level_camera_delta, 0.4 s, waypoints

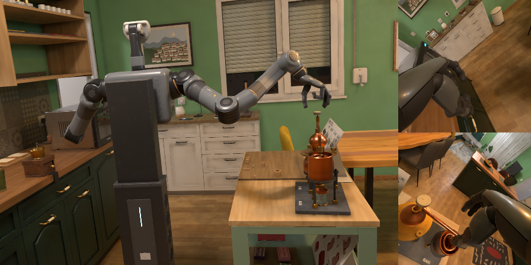R 482 236 1593, -2 100 -1, 97 2 -22, 60, tips 16 8 124, 27 85 125, 6 85 124, -13 40 66. L -573 298 2233, 0 100 0, -20 0 -98, 17, tips 17 -23 108, 26 -69 109, 6 -44 75, -13 -40 67. Base. Camera 1464, -2 20 98, 100 8 0

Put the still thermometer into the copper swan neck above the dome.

done
